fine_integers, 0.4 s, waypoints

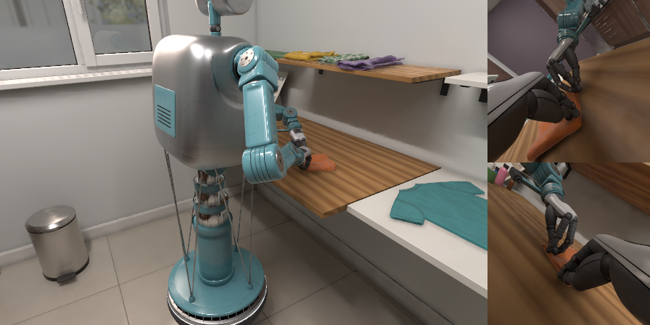R 328 -189 795, 40 25 -88, 87 20 45, 0, tips 13 47 122, 22 45 124, 3 46 123. L 379 -128 796, -11 -40 -91, 36 84 -41, 0, tips 13 -56 120, 21 -43 123, 3 -50 126. Base. Camera -500 -982 1328, 51 75 -41, 82 -57 -2
32755,-18910,79493,17630,22989,6788,0,1283,4684,12201,2159,4544,12401,315,4595,12333,37941,-12762,79564,-5981,-29832,6526,0,1337,-5559,12032,2101,-4270,12257,337,-5034,12622,0,0,0

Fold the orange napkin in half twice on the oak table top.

32784,-18993,78897,17704,23030,6743,0,1986,7667,10418,1746,2312,11130,494,3633,11783,38265,-12194,79504,-5975,-29829,6514,0,1928,-8036,10520,1745,-2420,11132,520,-3541,11724,2,2,1
